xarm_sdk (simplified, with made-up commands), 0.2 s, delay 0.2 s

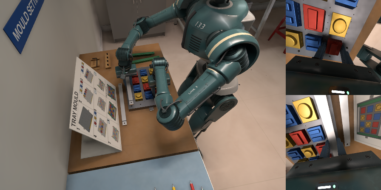R 446 -50 57, 1 -1 -100, 100 1 1, 22. L 283 43 39, 0 0 -100, -100 -1 0, 46. Base. Camera 426 718 832, -5 -65 -76, -99 15 -6
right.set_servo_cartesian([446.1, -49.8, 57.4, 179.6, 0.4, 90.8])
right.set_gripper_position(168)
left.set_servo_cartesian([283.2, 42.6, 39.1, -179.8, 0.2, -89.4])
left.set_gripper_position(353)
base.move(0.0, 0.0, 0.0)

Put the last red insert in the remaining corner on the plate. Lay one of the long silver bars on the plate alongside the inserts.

right.set_servo_cartesian([446.5, -48.9, 50.3, 179.9, 0.0, 90.8])
right.set_gripper_position(3)
left.set_servo_cartesian([295.9, 59.2, 77.5, -179.8, 0.1, -89.3])
base.move(-0.1, 0.0, 0.0)
